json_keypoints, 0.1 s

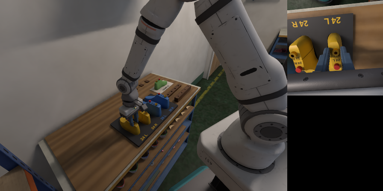R 325 -360 104, 0 0 -100, 94 35 0, 22. Base. Camera 462 78 589, -34 -74 -58, -88 47 -8
{"arm": {"points": [324.5, -360.5, 224.0, 304.9, -367.4, 103.9, 344.7, -352.6, 104.1]}, "base": [0.0, 0.0, 0.000]}

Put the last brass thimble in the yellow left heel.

{"arm": {"points": [325.6, -360.8, 225.8, 300.7, -369.6, 105.7, 351.1, -350.9, 105.9]}, "base": [-0.1, 0.0, 0.000]}
